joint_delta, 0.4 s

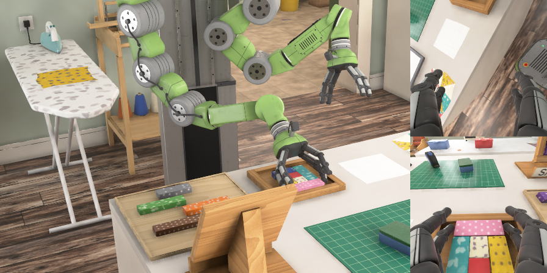R joints -41 12 25 70 -13 -68 145, 643 143 43, 84 14 -53, 16 -99 0, 98, tips 18 -57 147, 18 57 147, -18 56 147, -18 -56 147. L joints 65 -56 90 95 104 -162 60, 302 399 130, 47 -9 -88, -74 -59 -33, 126, tips 18 74 147, 18 -74 147, -18 -74 147, -18 74 147. Torso joints 715. Base. Camera 2163 -430 857, -90 18 -39, 22 97 -6

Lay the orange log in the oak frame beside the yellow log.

R500499510507510484496528t500480498i500520498m500521497r500479497 B500500500
